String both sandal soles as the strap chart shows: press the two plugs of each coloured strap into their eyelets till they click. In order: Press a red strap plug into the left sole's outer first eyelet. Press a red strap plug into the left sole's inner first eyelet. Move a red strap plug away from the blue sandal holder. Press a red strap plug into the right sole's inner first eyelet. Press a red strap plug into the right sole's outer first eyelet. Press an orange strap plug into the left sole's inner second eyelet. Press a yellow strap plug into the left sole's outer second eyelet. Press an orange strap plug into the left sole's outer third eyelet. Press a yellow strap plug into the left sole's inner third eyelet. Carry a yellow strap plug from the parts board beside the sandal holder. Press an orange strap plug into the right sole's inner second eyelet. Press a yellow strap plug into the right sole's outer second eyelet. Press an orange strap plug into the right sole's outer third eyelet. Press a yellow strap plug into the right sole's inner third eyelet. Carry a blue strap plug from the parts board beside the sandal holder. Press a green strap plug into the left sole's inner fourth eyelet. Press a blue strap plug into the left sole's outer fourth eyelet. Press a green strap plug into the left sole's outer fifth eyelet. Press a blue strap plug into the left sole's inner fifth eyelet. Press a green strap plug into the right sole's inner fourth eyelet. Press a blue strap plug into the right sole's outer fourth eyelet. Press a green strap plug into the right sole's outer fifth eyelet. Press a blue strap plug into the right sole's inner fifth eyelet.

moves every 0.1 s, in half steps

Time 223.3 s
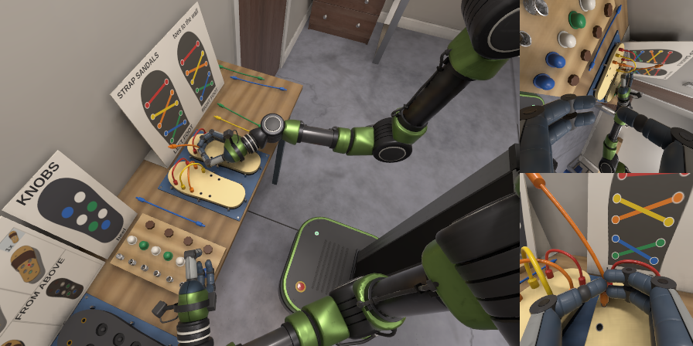C561 R455675370402517511509489599000t500492630i512505631m488506631e596656366 L469661285495545589482412544026t500522629i512479631m488479630e555655259

R508506497
R508510497m500492495
R506512498
R506516498
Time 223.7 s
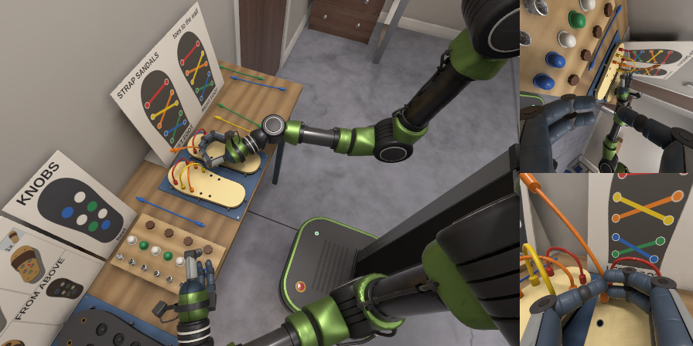C561 R456676370402517511510489599000t500492629i512505630m488507631e597656366 L469661285495545589482412544026t500522629i512479631m488479630e555655259

R504516499
R504518499t500509494i500493496
R503520498
R503522498
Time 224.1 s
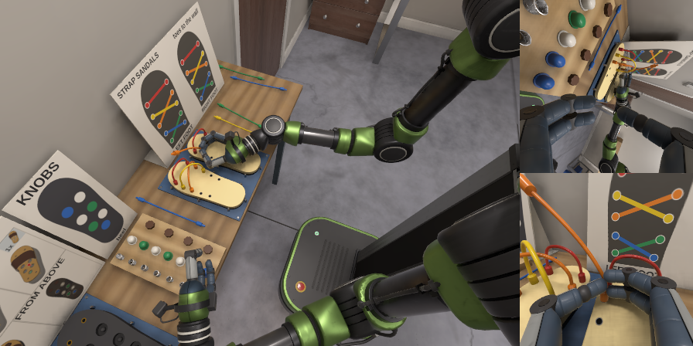C561 R456677370402516511510488599000t500492629i512505630m488507631e597655366 L469661285495545589482412544026t500522629i512479631m488479630e555655259

R505522497
R503518498
hold
hold
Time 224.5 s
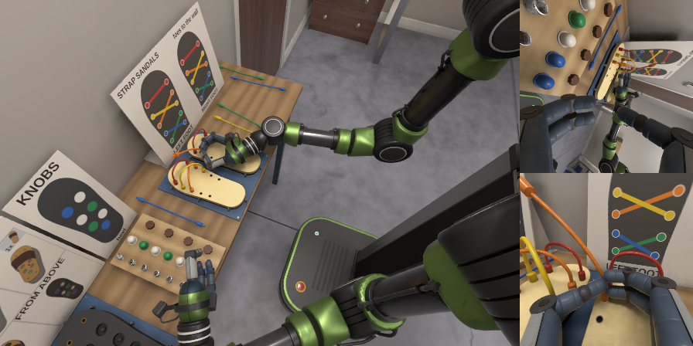C561 R456678370402516511510488599000t500492629i512505630m488507631e596655366 L469661285495545589482412544026t500522629i512479631m488479630e555655259

hold
hold
hold
hold
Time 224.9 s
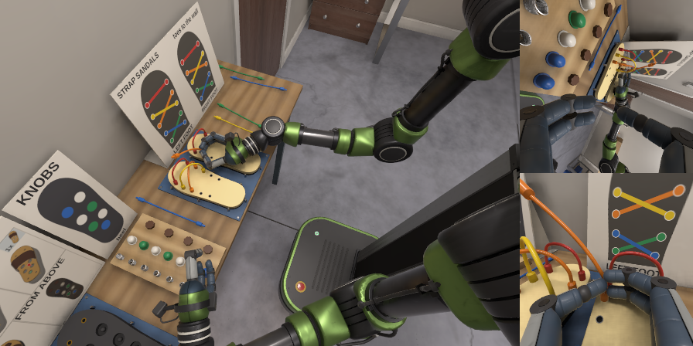C561 R456678370402516511510488599000t500493629i512505630m488507631e596656366 L469661285495545589482412544026t500522629i512479631m488479630e555655259

hold
hold
hold
hold
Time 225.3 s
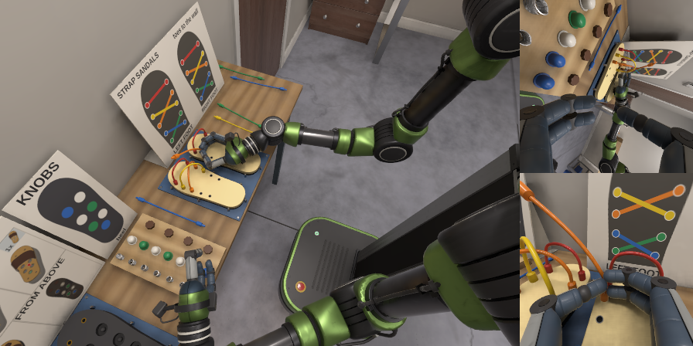C561 R456678370402516511510488599000t500493629i512505630m488507631e596656366 L469661285495545589482412544026t500522629i512479631m488479630e555655259

R506504498m500492496 Lt500506500i500495500m500494500
R506496498t500502497i500499498m500498498
R506494498t500492499i500509500m500508499
R506496498t500486500i500515500m500511499
